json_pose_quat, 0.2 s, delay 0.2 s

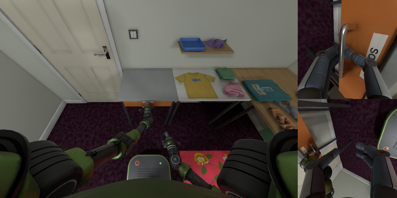R 313 -132 745, 52 14 -84, -85 -1 -53, 40, tips 0 -29 145, 12 28 146, -12 28 146. L 655 11 704, 77 1 -64, 64 1 77, 0, tips 0 0 141, 12 -7 146, -12 -4 145. Base. Head 0 55. Camera 102 -1 1613, 57 0 -82, 0 -100 0
{"right": {"position": [0.313, -0.132, 0.745], "rotation": [0.242, -0.697, 0.659, -0.147], "gripper": 0.040, "thumb": [0.000, -0.029, 0.145], "index": [0.012, 0.028, 0.146], "middle": [-0.012, 0.028, 0.146]}, "left": {"position": [0.655, 0.011, 0.704], "rotation": [0.298, 0.636, 0.644, 0.303], "gripper": 0.000, "thumb": [0.000, 0.000, 0.141], "index": [0.012, -0.007, 0.146], "middle": [-0.012, -0.004, 0.145]}, "base": [0.000, 0.000, 0.000], "head": [-0.001, 0.959]}

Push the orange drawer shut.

{"right": {"position": [0.313, -0.133, 0.745]}, "left": {"position": [0.654, 0.012, 0.704], "gripper": 0.014, "thumb": [0.000, 0.020, 0.145], "index": [0.012, -0.019, 0.147], "middle": [-0.012, -0.019, 0.146]}}
